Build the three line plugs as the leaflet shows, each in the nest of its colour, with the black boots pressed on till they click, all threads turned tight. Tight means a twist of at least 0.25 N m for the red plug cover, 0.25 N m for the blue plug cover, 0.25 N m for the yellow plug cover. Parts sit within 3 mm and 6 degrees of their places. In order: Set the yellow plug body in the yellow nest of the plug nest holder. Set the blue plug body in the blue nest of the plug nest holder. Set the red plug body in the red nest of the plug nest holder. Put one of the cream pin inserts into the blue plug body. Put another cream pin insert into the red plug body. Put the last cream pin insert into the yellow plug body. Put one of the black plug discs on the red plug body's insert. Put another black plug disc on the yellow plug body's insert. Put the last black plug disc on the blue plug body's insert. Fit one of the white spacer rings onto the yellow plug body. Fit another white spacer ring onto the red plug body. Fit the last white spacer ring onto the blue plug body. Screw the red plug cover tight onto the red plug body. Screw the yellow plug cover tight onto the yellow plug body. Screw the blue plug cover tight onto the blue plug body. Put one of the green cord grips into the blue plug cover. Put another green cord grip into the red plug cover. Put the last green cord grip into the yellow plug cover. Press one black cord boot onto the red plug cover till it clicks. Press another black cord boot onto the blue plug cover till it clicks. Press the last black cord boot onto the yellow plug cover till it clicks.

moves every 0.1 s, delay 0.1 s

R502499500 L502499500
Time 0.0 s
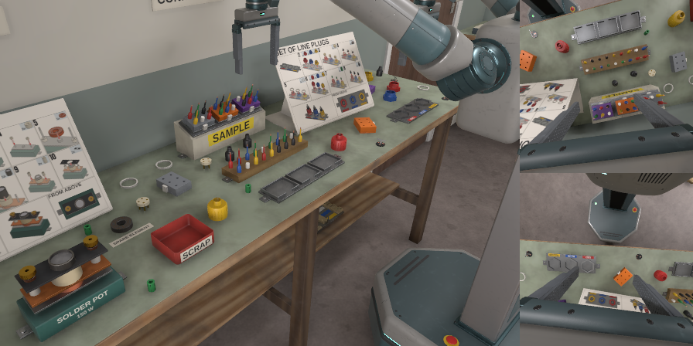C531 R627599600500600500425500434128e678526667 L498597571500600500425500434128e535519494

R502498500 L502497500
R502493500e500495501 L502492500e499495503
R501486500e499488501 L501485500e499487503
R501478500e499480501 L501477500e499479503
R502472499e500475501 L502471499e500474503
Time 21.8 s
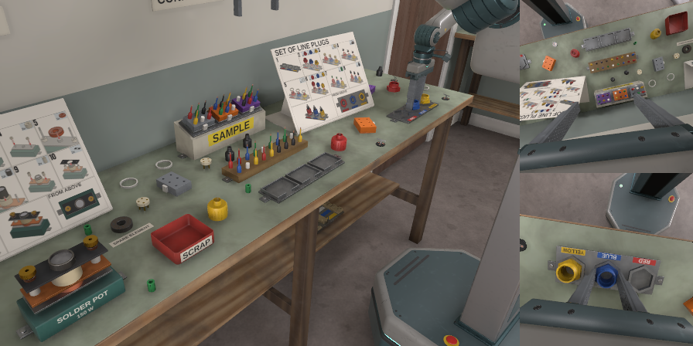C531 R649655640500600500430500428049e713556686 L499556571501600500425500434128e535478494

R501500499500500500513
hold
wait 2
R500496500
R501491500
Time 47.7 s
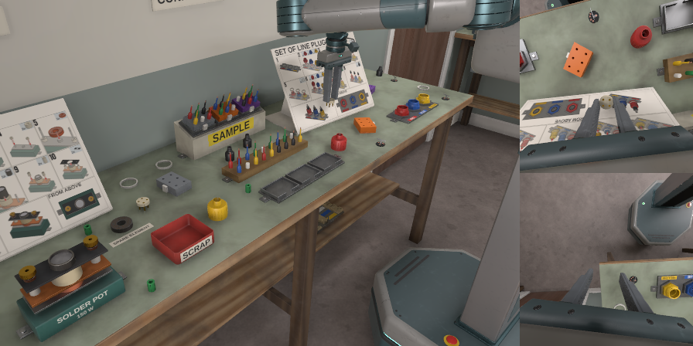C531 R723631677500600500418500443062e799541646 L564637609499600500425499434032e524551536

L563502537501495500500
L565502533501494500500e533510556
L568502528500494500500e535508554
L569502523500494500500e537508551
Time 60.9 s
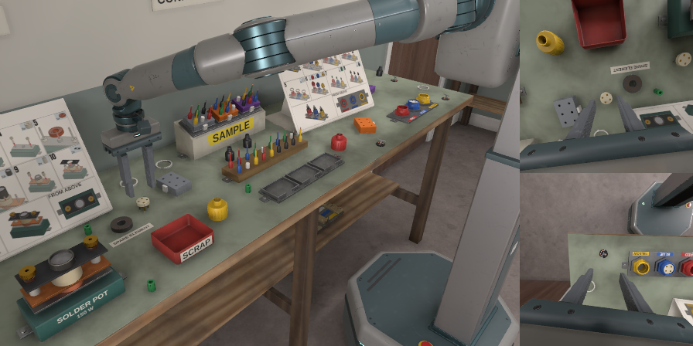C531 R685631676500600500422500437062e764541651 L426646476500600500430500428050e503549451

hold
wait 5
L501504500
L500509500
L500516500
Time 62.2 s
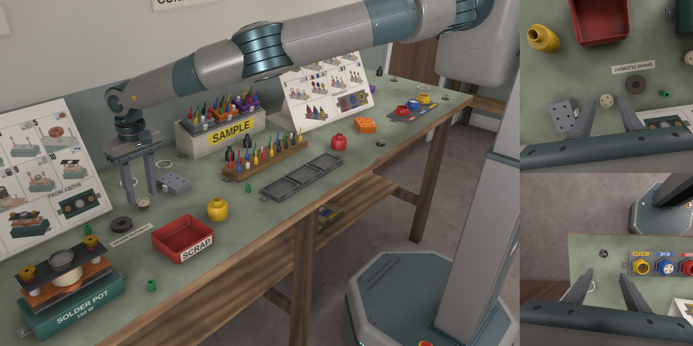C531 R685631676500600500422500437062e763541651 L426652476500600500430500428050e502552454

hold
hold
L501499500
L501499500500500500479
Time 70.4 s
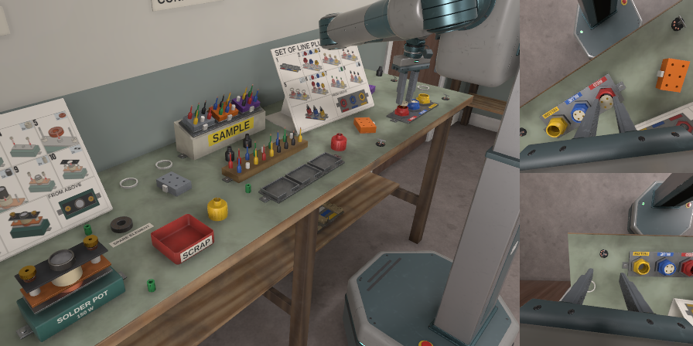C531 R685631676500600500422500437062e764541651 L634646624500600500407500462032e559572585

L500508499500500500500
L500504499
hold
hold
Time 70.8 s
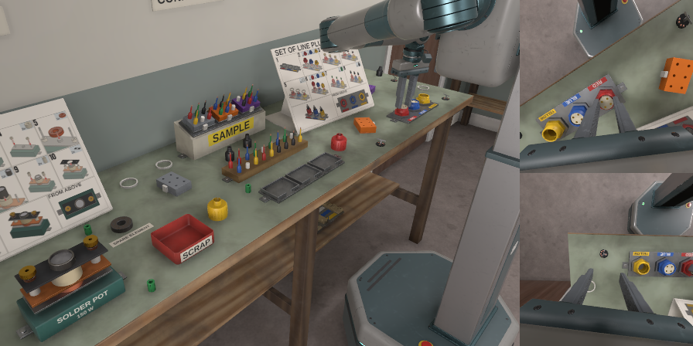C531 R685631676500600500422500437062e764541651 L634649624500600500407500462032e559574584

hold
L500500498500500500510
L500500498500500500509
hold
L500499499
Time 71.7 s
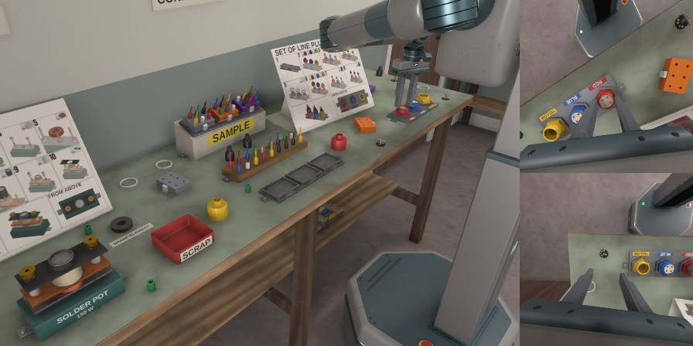C531 R685631676500600500422500437062e764541651 L634648624500600500407500462041e559574584

L465478486500485500500
L453478481500480500500
L448480478500478500500e453492474
L447481477500477500500e454492472
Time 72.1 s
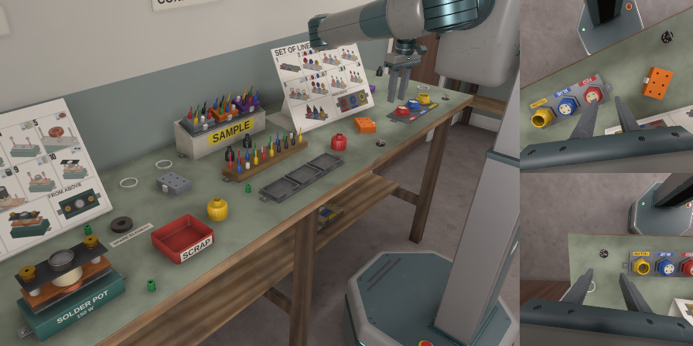C531 R685631676500600500422500437062e763541651 L626642621500600500413500450041e550572581

L453484480500480500500e460492474
L464488485500484500500
L477492490500490500500
L488495494
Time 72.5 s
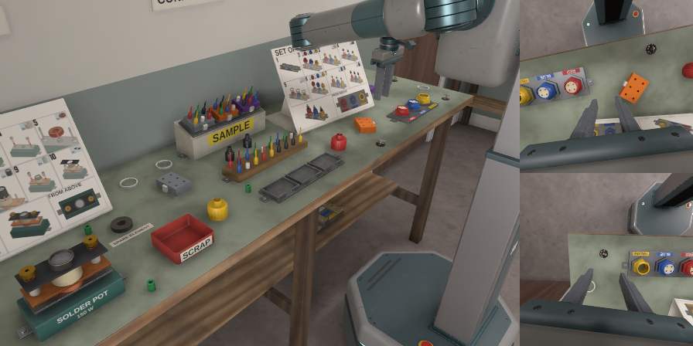C531 R685631676500600500422500437062e764541651 L609636614500600501428501430041e536569572

hold
hold
hold
hold
B497505500
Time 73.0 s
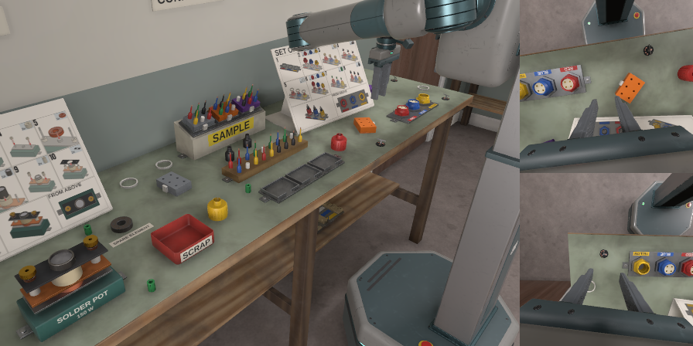C531 R685631676500600500422500437062e764541651 L607635613500600500430500428041e533569570

B493515500
L500499497500500500500 B488525500
B483534500
B478543500
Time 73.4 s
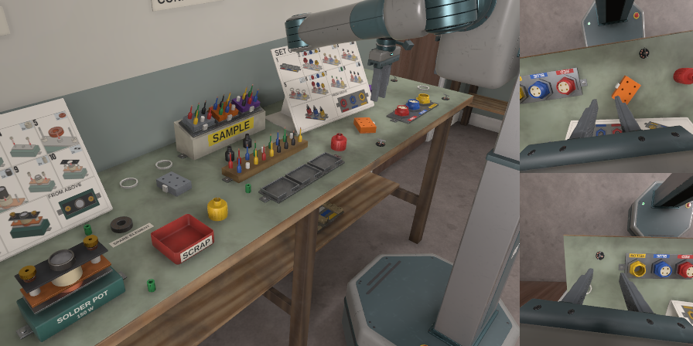C531 R684632670500600499422499437062e762541645 L605636608500600500430500428041e531569564

B475549499
B473554499
B472556500
B471557500
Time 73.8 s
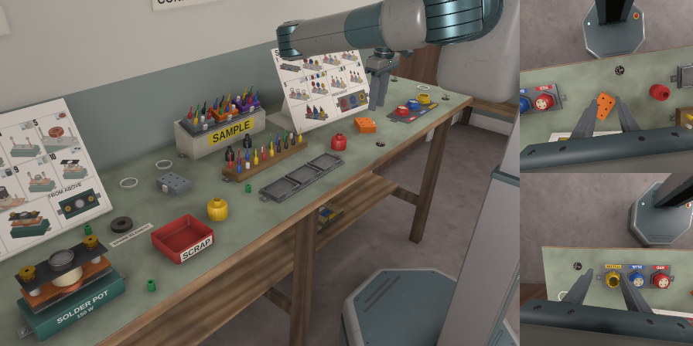C531 R676631647500600500422500437062e755541622 L598635585500600500430500428041e524569541

B472557500
B473555500
L500499499 B475550500
B478543500
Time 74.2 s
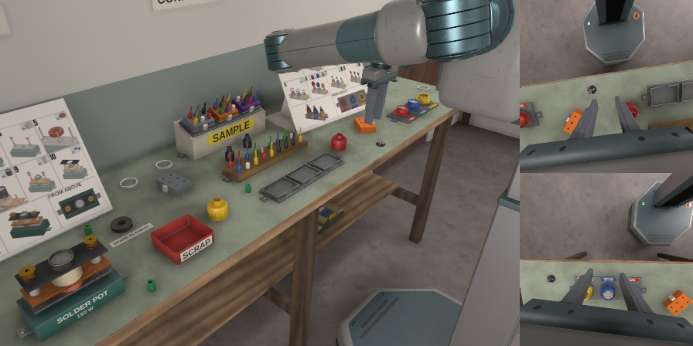C531 R668631620500600500422500437062e746541596 L589635558500600500430500428041e516569515

B482535500
B486527500
B491518500
hold
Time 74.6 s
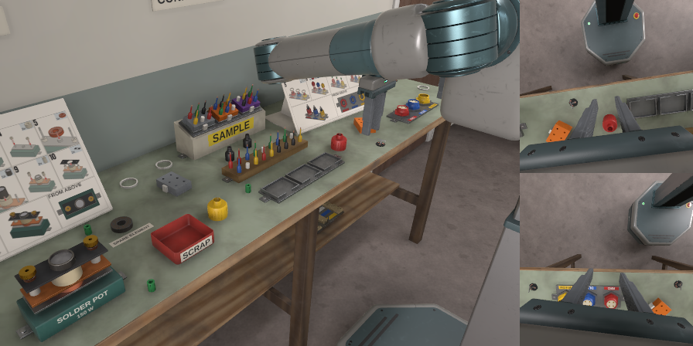C531 R662631603500600500422500437062e741541578 L584635540500600500430500428041e511569498

hold
hold
hold
hold
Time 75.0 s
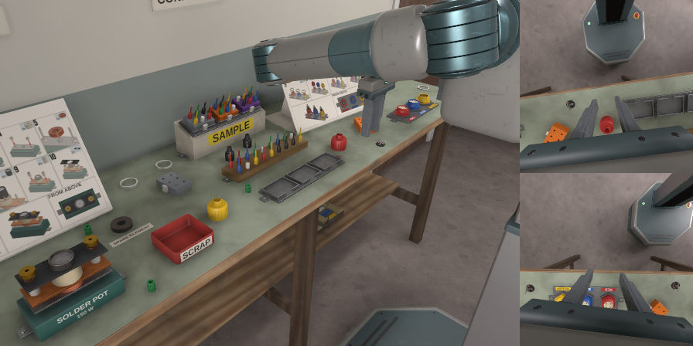C531 R662631601500600500422500437062e740541576 L583636539500600500430500428041e510569496

hold
hold
hold
hold
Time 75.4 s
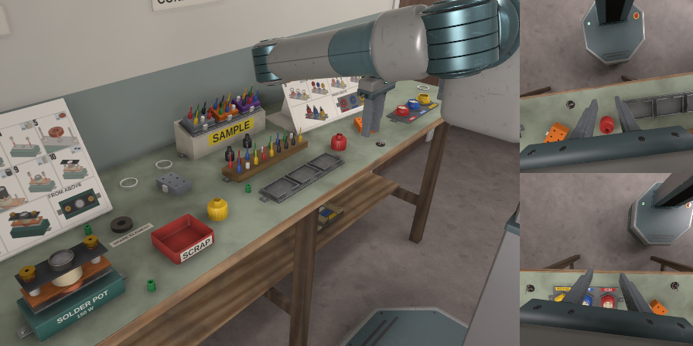C531 R662631601500600500422500437062e740541576 L583635539500600500430500428041e510569495

hold
hold
hold
L495499495500500500509
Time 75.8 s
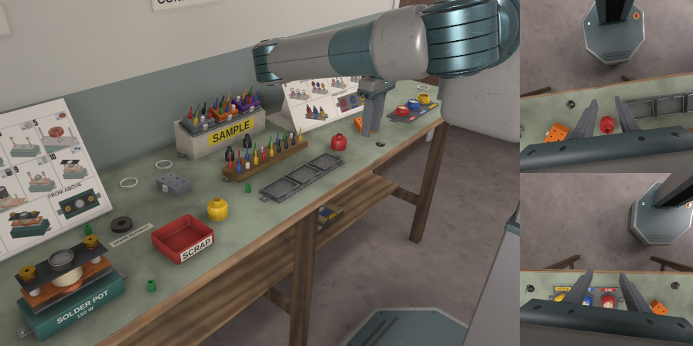C531 R662631601500600500422500437062e740541576 L583635539500600500430500428041e510569496

L488500491500501500500
L475501483
L462501476500502500500
L451502468500503500500
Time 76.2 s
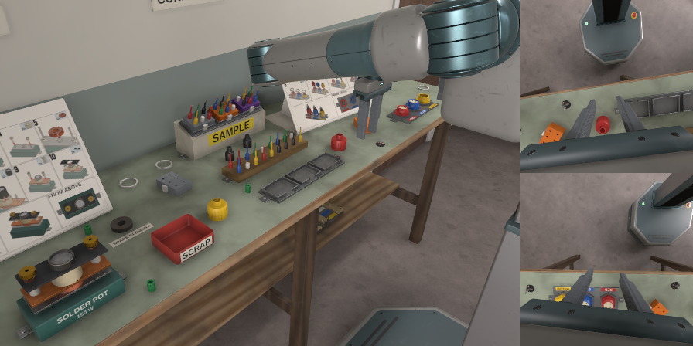C531 R662631601500600500422500437062e740541576 L579636536500600500430500429050e507569493

L444502464500503500500
L441503461500503500500
L440502461500503500500e458490441
L440502460500503500500e460487438
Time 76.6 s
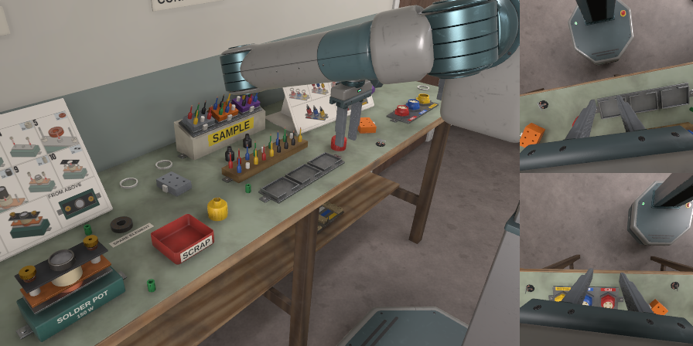C531 R662631601500600500422500437062e740541576 L561637525500600500427500431050e493568478

L439502460500503500500
L439503460500504500500
L439503460
L439503460499503501500
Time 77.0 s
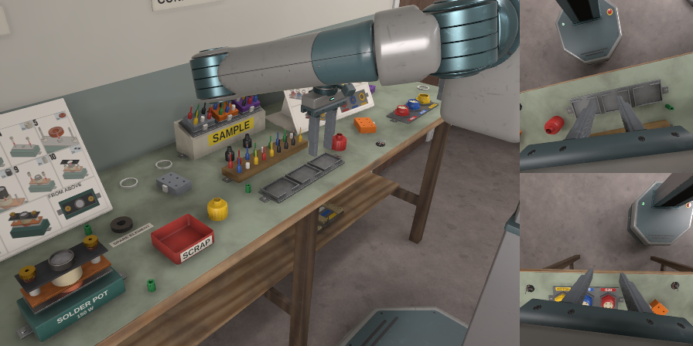C531 R662631601500600500422500437062e740541576 L543638514501600501425501434050e480564456

L440503460499503501500
L440503460500504501500
L439503460500504500500e488484431
L439502460500504500500e492483434
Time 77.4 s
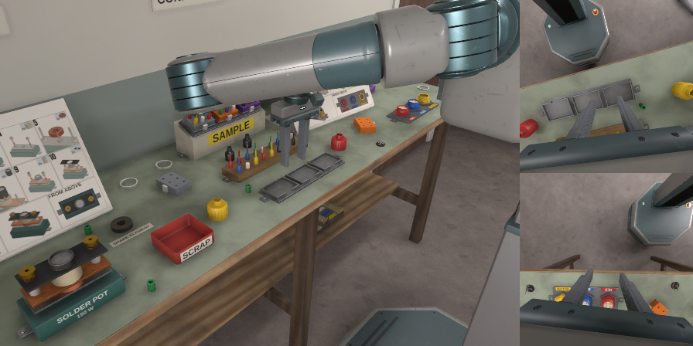C531 R662631601500600500422500437062e740541576 L521639500500600500422500437050e474561434

L439502459e496483437
L439502460500503501500
L439503460500503501500
L439503460500503501500
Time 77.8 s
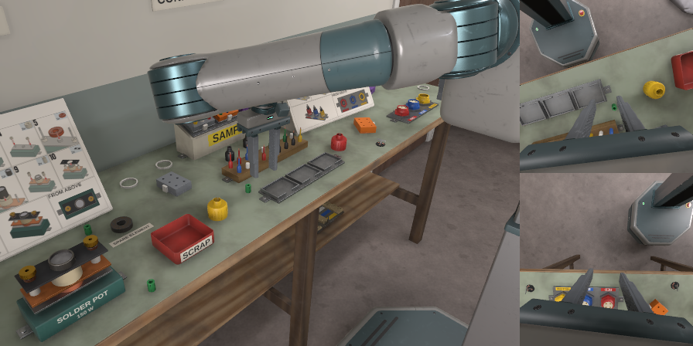C531 R662631601500600500422500437062e740541576 L501640488500600500420500440050e472555412

L439503460500503500500
L439502460500503500500
L439502460500504500500e508490460
L439502460500504501500e508489465
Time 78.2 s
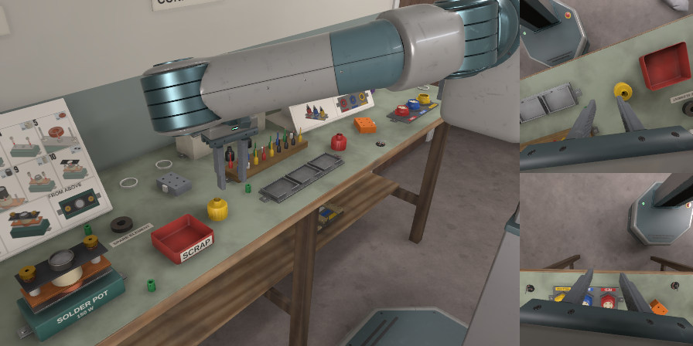C531 R662631601500600500422500437062e740541576 L481641476501600500418501443050e473552395

L440503460500504501500e508491469
L440503460500503501500e508493473
L440503460500503501500e507495478
L439502460500503501500e506495482
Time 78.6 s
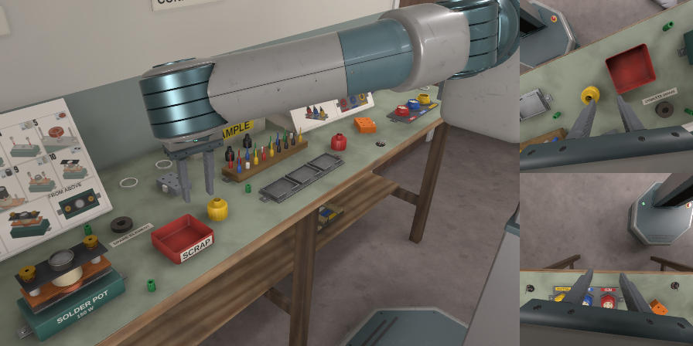C531 R662631601500600500422500437062e740541576 L462642463501600500415501447050e476549384

L439502460500503501500
L439502461500503501500
L439502460500503501500
L440502460500504501500
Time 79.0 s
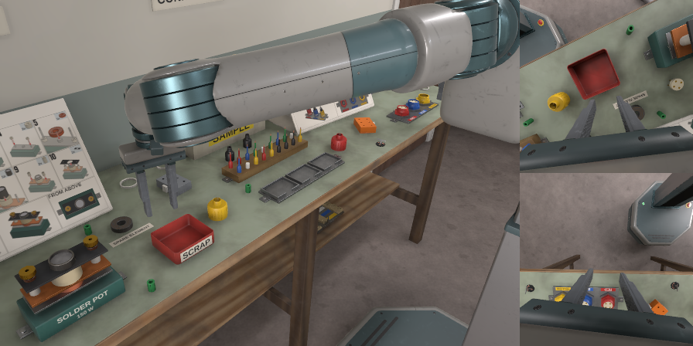C531 R662631601500600500422500437062e740541576 L442644451501600501414501450050e478548379

L440503460
L440503460499504501500e495503513
L440502461e494504518
L443502463500503501500e493506521
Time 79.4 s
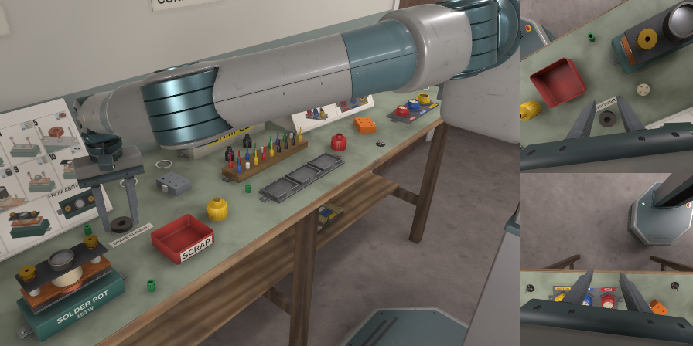C531 R661631601500600500422500437062e740541576 L422645438501600500412501453050e478549379

L449502467500503501500e493508524
L460501474
L472500482
L485499489499501501500
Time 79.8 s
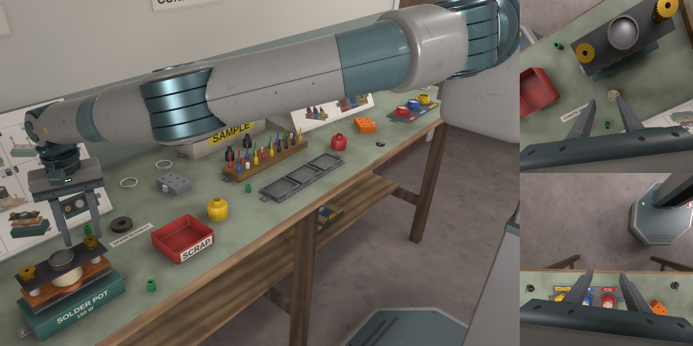C531 R661631601500600500422500437062e740541576 L406646428501600501410501456050e476551386

hold
L498499498
hold
hold
hold
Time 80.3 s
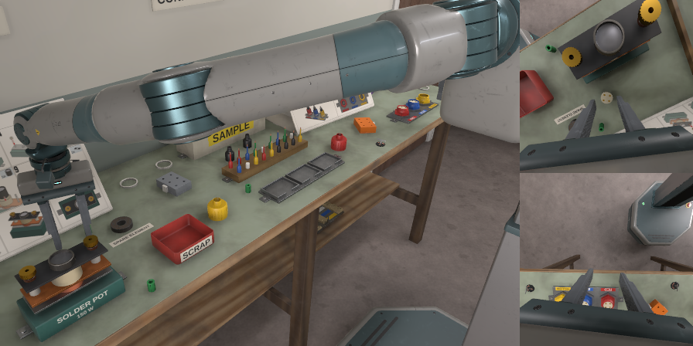C531 R661631601500600500422500437062e740541576 L403646426500600500410500456050e475552389

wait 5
L501503499
L501509499
L501516499
L501520499
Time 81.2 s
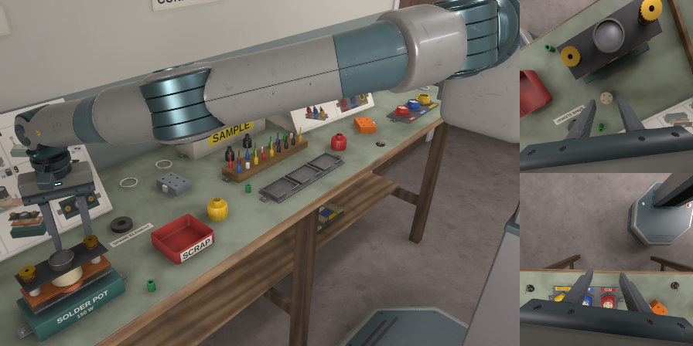C531 R661631601500600500422500437062e740541576 L403646426500600500410500456050e475553389

L501518499
L501514499
hold
hold
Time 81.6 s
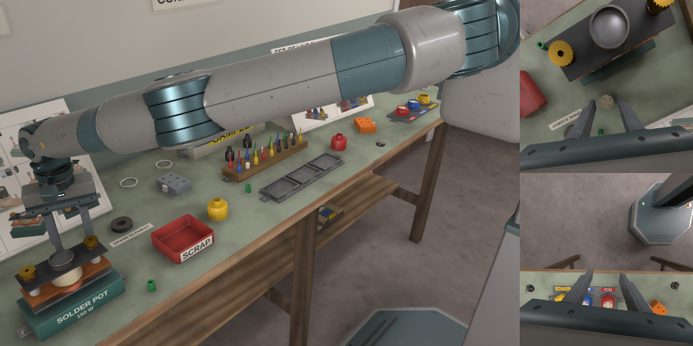C531 R661631601500600500422500437062e740541576 L403653426500600500410500456050e475556392

hold
hold
L501499499500500500479
hold
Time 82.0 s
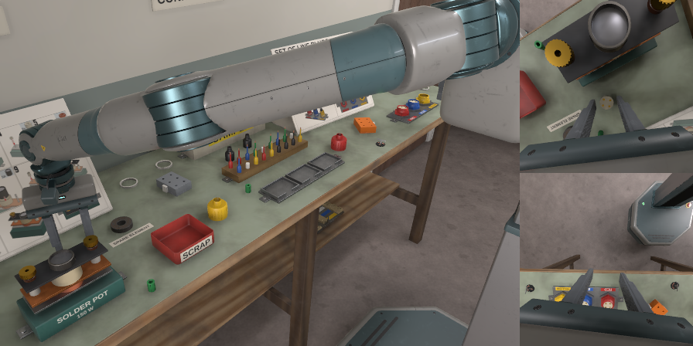C531 R661631601500600500422500437062e740541576 L403654426500600500410500456050e475556392

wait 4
L501499500
hold
L501499501
L502499501
hold
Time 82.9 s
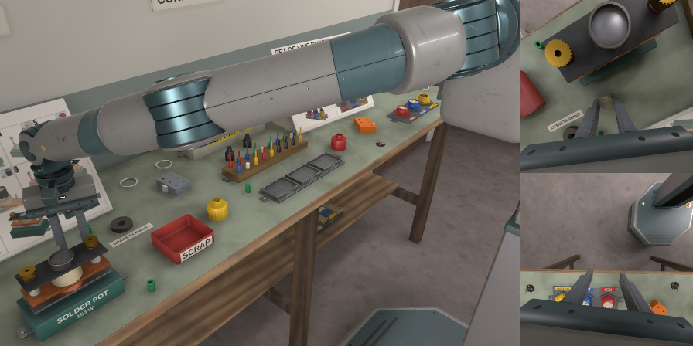C531 R661631601500600500422500437062e740541576 L403654426500600500410500456032e475556392

hold
hold
L501494499
L501486499
L504474501
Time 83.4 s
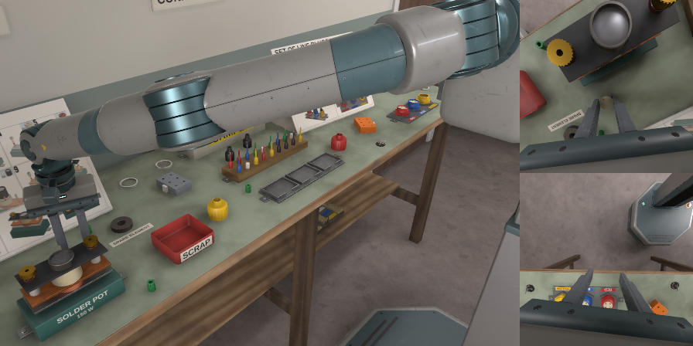C531 R661631601500600500422500437062e740541576 L403653426500600500410500456032e475556392

L511464503
L526463510
L543467516e510477464
L554472522e512479464
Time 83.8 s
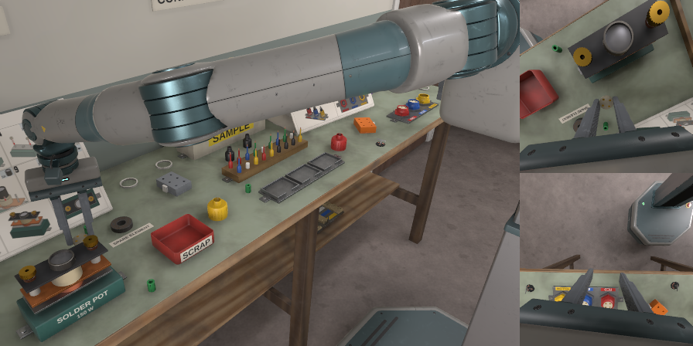C531 R661631601500600500422500437062e740541576 L407643428500600500410500456032e476551385

L561475524e511484469
L563476525e511487473
L562477525501500499500e510489477
L559478523
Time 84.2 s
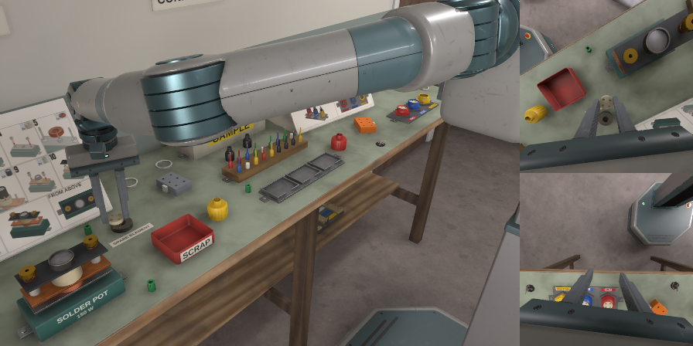C531 R662631601500600500422500437062e740541576 L426635436499600500410499456032e480545374

L553480520
L542484516
L530489512
L517493507
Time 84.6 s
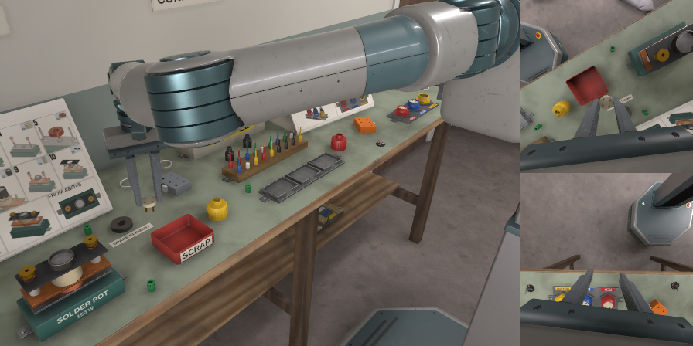C531 R662631601500600500422500437062e740541576 L441629442499600500410499456032e482543369

hold
hold
L502499499
hold
hold
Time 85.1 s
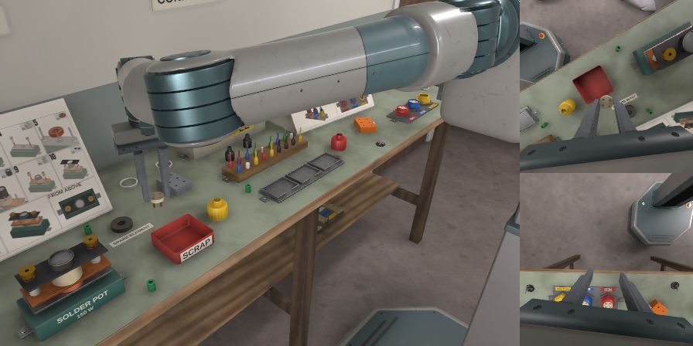C531 R661631601500600500422500437062e740541576 L445628443500600500410500456032e482542368

B500498500
B500492500
B500483500
B500474500
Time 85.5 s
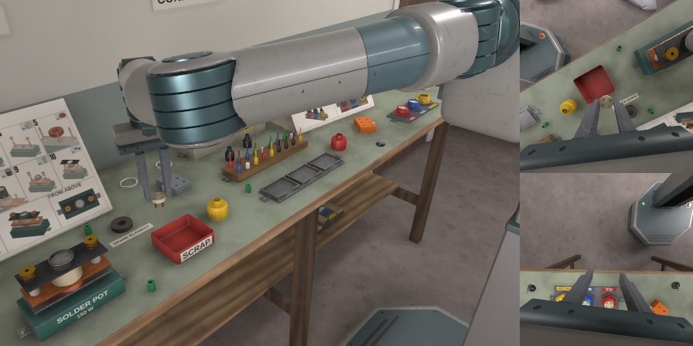C531 R663630602500600500422500437062e741541577 L446629444500600501410501456032e483542369

B500466500
B500458500
B500451501
L501499500 B500446501
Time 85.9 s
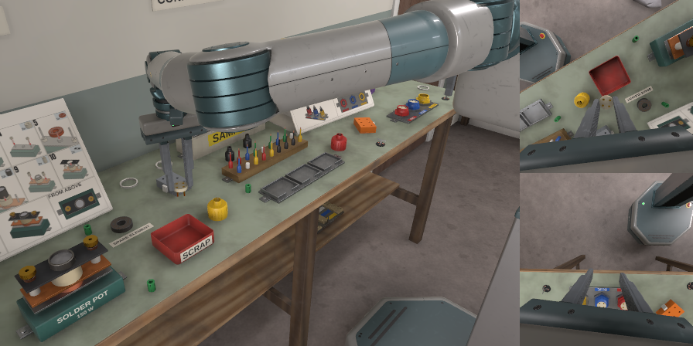C531 R674631614500600500422500437062e751541587 L458628456500600501410500456032e493542379

B500441501
B500437500
B500434500
B500432500
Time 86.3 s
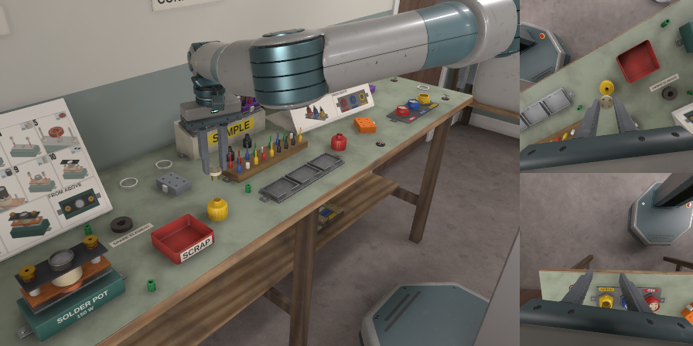C531 R693631633500600500422500437062e769541606 L476628475500600501410501456032e511542398

B500431501
B500431501
B500433501
B500436500
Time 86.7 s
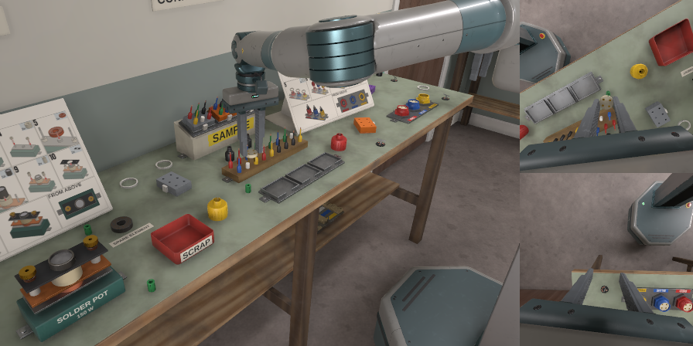C531 R714631655500600500422500437062e790541628 L498628497500600500410500456032e533542419

B500440500
B500445500
B500450501
B500457501
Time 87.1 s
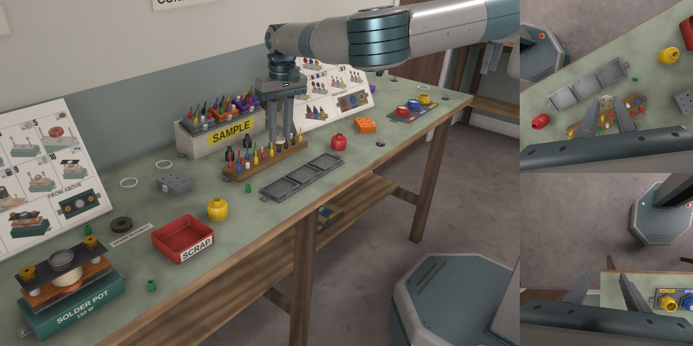C531 R732631674500600499422499437062e808541648 L516628516500600500410500456032e552542438

B500464500
B500473500
B500481500
B500490500
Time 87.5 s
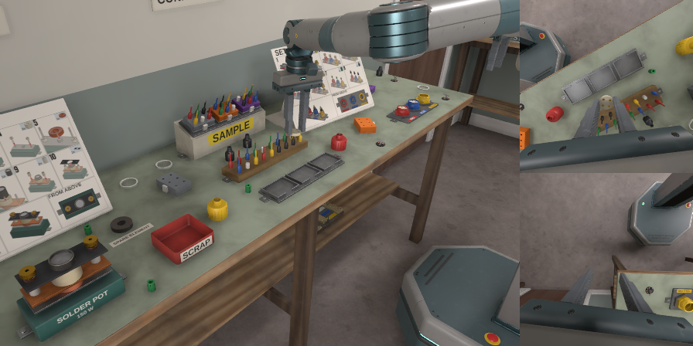C531 R742631685500600499422499437062e819541660 L527628526500600500410500456032e563542450

hold
hold
hold
hold
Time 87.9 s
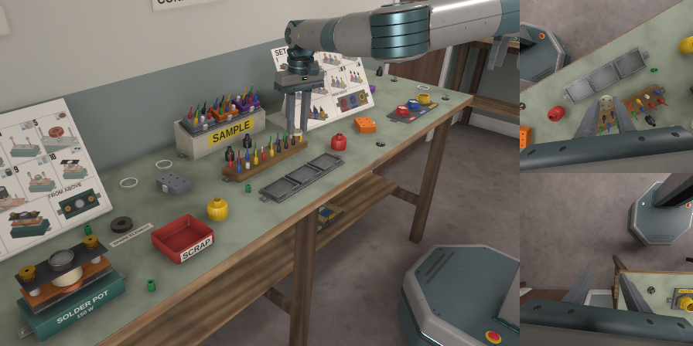C531 R742631685500600500423500437062e821541661 L527628526500600500410500456032e565542452

hold
L502492500
L502486500
L504476502
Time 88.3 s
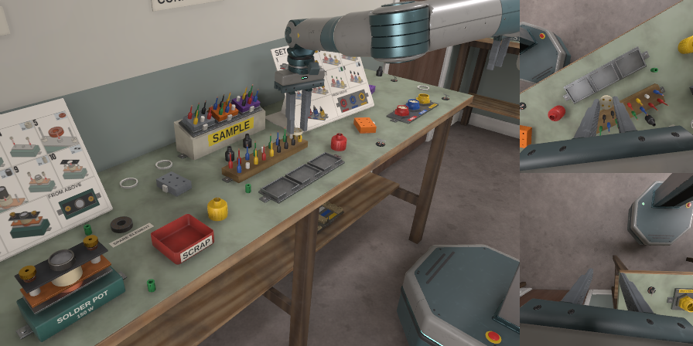C531 R743631686500600500422500437062e821541661 L527628527500600500410500456032e565542452

L510471508500499500500
L523477521500497500500
L537490533500495500500
L547500542500494500500
